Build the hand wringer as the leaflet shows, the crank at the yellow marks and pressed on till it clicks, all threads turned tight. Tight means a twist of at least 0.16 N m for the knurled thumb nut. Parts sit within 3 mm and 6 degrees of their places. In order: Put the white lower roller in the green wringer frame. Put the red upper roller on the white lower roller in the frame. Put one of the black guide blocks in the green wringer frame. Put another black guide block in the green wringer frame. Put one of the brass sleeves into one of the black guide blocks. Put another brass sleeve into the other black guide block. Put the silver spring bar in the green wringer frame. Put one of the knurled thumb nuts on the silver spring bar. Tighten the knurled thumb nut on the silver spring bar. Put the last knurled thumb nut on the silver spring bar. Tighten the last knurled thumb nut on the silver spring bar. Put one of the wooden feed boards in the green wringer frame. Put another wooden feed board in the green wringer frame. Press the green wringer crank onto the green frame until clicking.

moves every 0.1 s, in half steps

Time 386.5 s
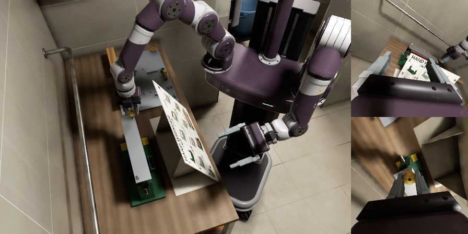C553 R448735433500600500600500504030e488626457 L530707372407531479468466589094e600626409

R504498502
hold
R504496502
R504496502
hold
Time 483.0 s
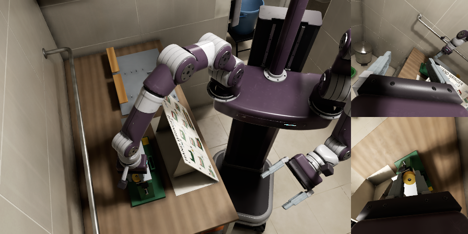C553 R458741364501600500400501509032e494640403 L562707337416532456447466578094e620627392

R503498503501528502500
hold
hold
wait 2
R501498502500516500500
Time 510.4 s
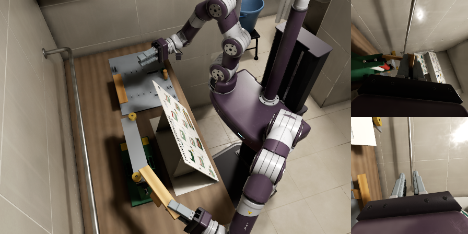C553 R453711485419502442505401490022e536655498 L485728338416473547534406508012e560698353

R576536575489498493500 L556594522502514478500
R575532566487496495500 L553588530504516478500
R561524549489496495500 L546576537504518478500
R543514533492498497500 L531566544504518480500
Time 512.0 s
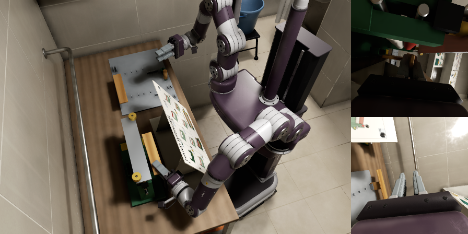C553 R470719501420500440500400500022e534658510 L468759391433500575500400500012e540703370

L483508510
L485508504500500500500
L492504501
L498500500500500500500
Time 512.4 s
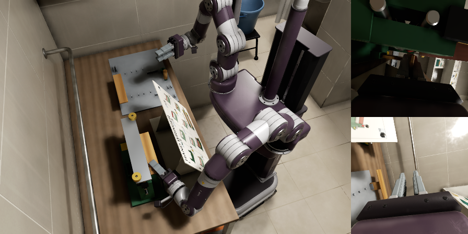C553 R470719501420500440500400500022e534658510 L465761392434500575500400500012e537706371

hold
hold
L502494500498502500500
L502492500498502502500
L500490498496504502500
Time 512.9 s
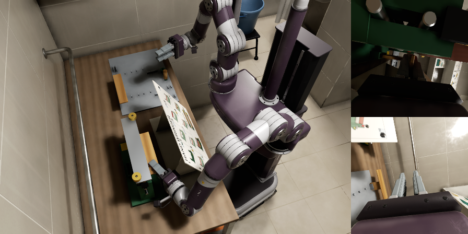C553 R470719501420500440500400500022e534658510 L465760392434501575500400501012e537705371

L500490498496504502500
L500494500
L502498500
L502504500
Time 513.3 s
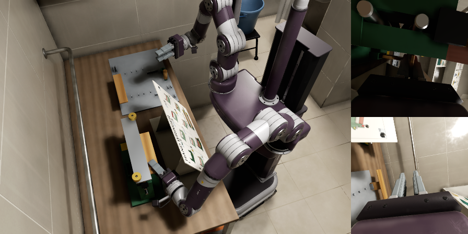C553 R470719501420500440500400500022e534658510 L465759392436502577501400503012e537705371

L502506500
L502510500
L504512500
L504514500
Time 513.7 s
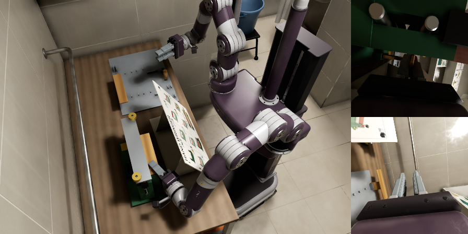C553 R470719501420500440500400500022e534658510 L465762392436502577501400503012e537707371

L502514500
L502516500
L502516500
L502514500
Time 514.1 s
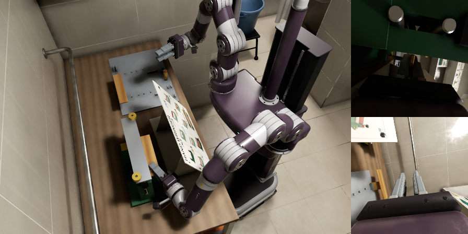C553 R470719501420500440500400500022e534658510 L465765392436502577501400503012e536710371

L502510500
hold
L502500498
hold
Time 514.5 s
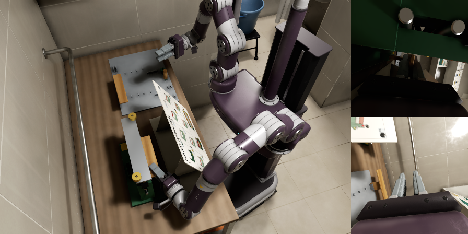C553 R470719501420500440500400500022e534658510 L465767392436501577501400503012e536711370

hold
L502500500498500500510
hold
hold
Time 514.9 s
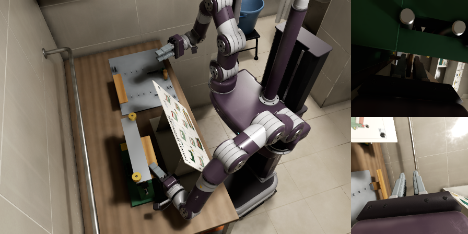C553 R470719501420500440500400500022e534659510 L465767392436502577501400503022e536711370

hold
hold
hold
R490502495500494500500 L511496491
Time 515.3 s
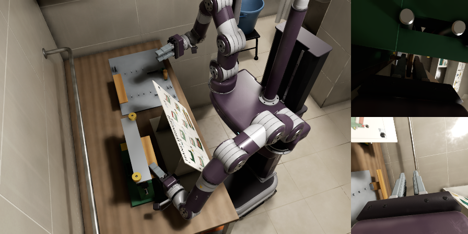C553 R470719501420500440500400500022e534658510 L465767392436502577501400503022e536711370

R473506489500488500500e467504525 L518496482e507498495
R450514480500480500500 L525498475e516502484
R430522474500472500500 L527498471e514500479
R417526469500466500500 L530498469
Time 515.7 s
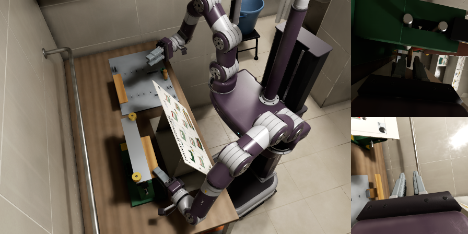C553 R460722497430500429500400500022e524662515 L469767387436502576501400503022e539711367

R413524466500466500500 L530496467
R421526463500466500500 L532498467
R434526457500466500500 L536498466498498500500
R453526447500466500500 L547498471492496497500
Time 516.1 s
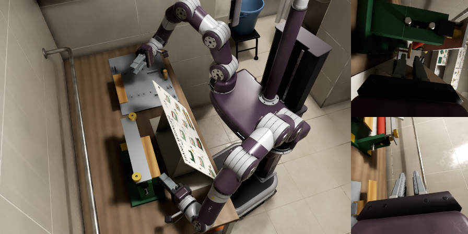C553 R442728487454500411500400500022e505671519 L477767379435504575500400505022e543710363

R475524435500466500500 L559498474487492493500
R500524422500466500500 L575498476479488490500
R520524410500464500500 L587498475475484485500
R532524405500464500500 L591498476473484485500
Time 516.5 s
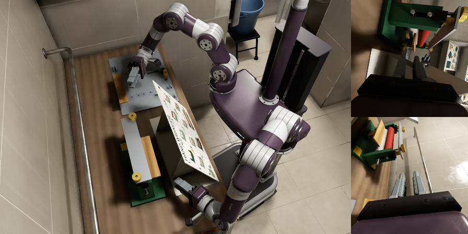C553 R442734470479500402500400500022e494678515 L493767373428520566490402519022e554698361

R537524403502464500500 L591500474471484485500
R539524404502466500500 L593500474472484483500
R538522410500468500500 L593500474472484483500
R532518429500474500500 L595498474472484483500
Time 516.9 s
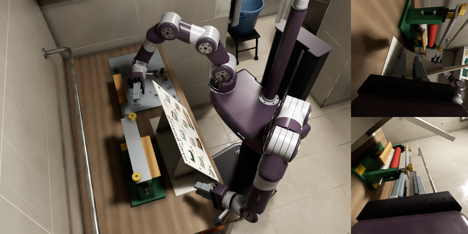C553 R450739450503500400500400500022e487682505 L512767367423540550476410536022e569684364

R524514448500480500500 L593498474472484483500
R518510464500484500500 L594498472472484483500
R513506471500488500500 L594498472472484483500
R508502485 L591498474474484483500
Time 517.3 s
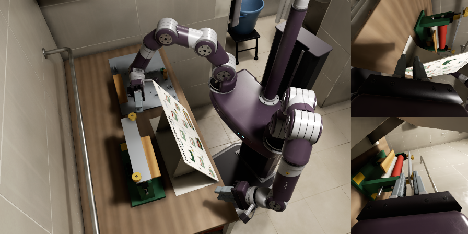C553 R453741443513500401499400500022e484685499 L531767361423557530461422549022e583673371

L585498475476486483500
R502498500 L564498481479490488500
L544500487487494491500
L521500492
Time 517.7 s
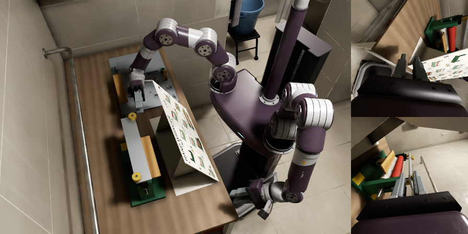C553 R453741443513500401500400500022e484685499 L543767358426565517452431555022e591668378

L508500497498498498500
hold
hold
hold
L500498500 B498494499
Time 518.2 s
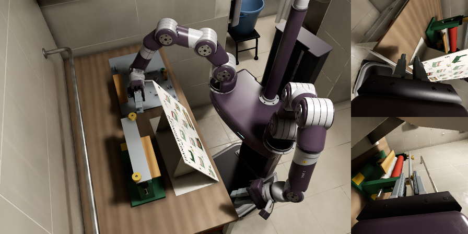C553 R453741443513500401500400500022e484685499 L544767357427566516451432555022e591668379

B496484499
B492472499
B489462499
B487452499
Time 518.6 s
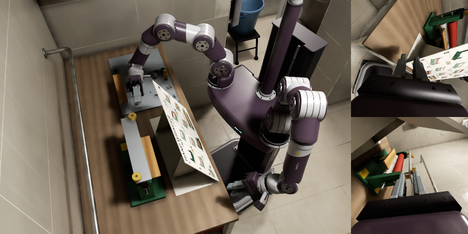C553 R450741453513500401500400500022e481685510 L540767368427566517451432555022e588668389

B485445499
B483439498
B482436498
B482435498
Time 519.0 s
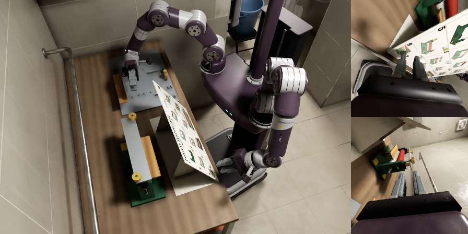C553 R443741479512500401500400500022e474685534 L533767393427566517452432555022e580668414

B482436498
B483440498
B485446499
B487454499
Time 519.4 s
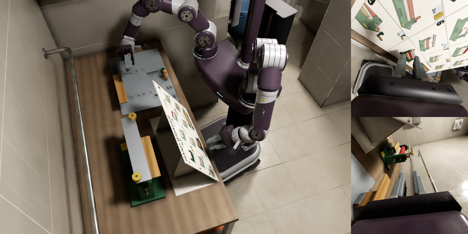C553 R435741506512500401499400500022e467685560 L524767419427566517452432556022e572668439

B490463499
B493473499
B496485500
hold
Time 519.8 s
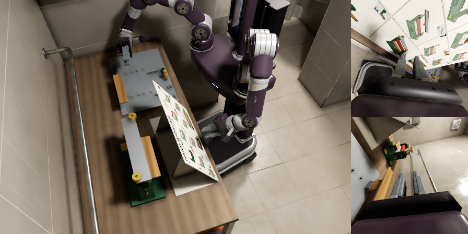C553 R431741518512500401499400500022e464685573 L521767431427566517452432556022e569668451

hold
hold
hold
hold
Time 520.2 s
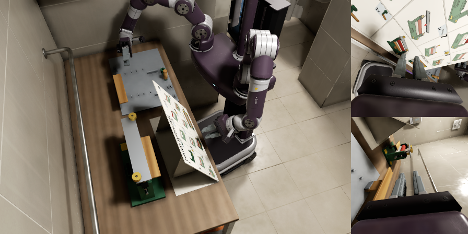C553 R432741517512500401500400500022e463685573 L521767430427566517452432556022e569668451

R502498502 E507501
E529501
E561502
E590502
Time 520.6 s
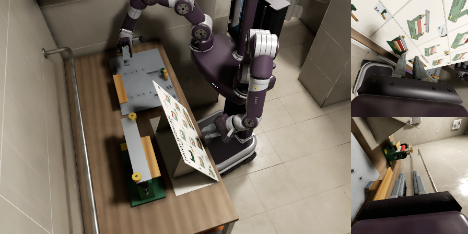C553 R432741517512500401499400500022e463685573 L521767431427566517452432556022e569668451

E603502
E594502
E565501
hold
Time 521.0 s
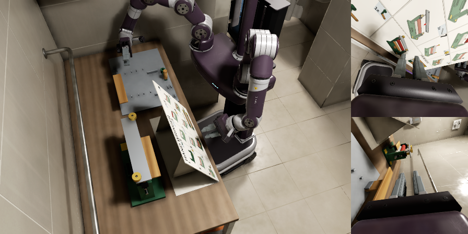C553 R432741517512500401499400500022e463685573 L521767431427566517452432556022e569668451

hold
hold
hold
hold
hold
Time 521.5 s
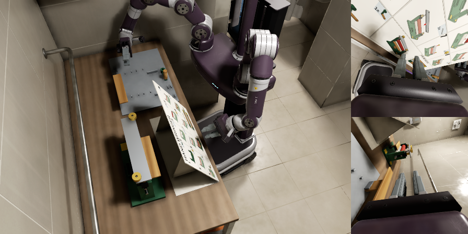C553 R432741517512500401499400500022e463685573 L521767431427566517452432556022e569668451

R489508502 Le503508510
R470520503
R442536505
R421550506
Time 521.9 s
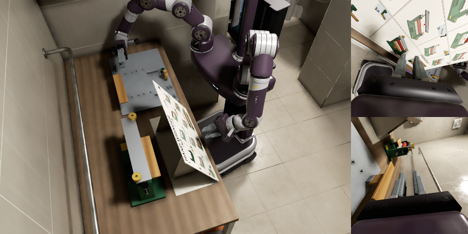C553 R423747518512500401500400500022e460691573 L521767431427566517452432556022e569668453

R408562507
R408562507
R416556506
R429550505
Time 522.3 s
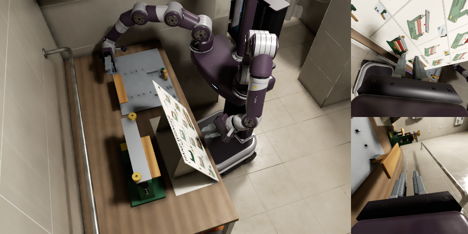C553 R405759519514500401500400500022e449712573 L521767431427566517452432556022e569668453

R448544504
R466542502499504502500
R482538501
R492534501
